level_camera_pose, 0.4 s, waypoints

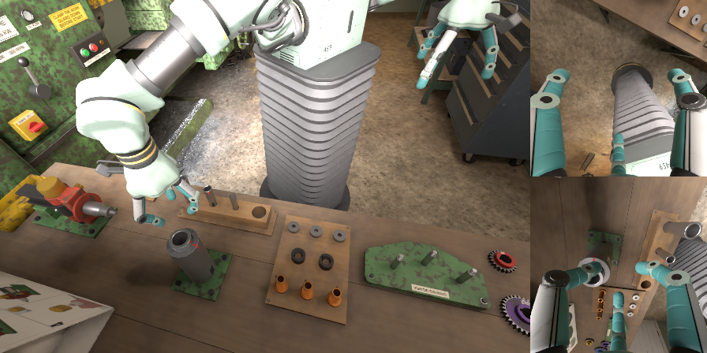R -224 417 296, 0 100 1, 59 -1 81, 56, tips 0 -36 147, 31 18 147, -31 18 147. L 372 283 543, 0 100 0, -79 0 -62, 142, tips 0 82 147, 71 -41 147, -71 -41 147. Base. Camera 641, -6 75 66, 100 8 0
R444604324500600501559499581056t500500500i500500500m500500500 L593571386500600500421500438142t500500500i500500500m500500500 B500500500

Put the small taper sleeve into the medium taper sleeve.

R434610357501600501557499582056t500500499i501500499m500500499
